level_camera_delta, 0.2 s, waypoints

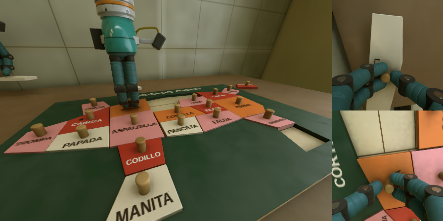R -85 98 243, -1 100 0, 25 0 -97, 10, tips 0 -15 146, 12 11 147, -12 13 147. L -522 53 360, 0 100 0, 11 0 -99, 2, tips 0 11 145, 12 -8 147, -12 -8 146. Base. Head 0 28. Camera 131, 0 47 88, 100 0 0

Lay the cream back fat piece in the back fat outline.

R501480501500499500511t500496499i500508499m500506499 L552492496500531500498t500496499i500502499m500504499
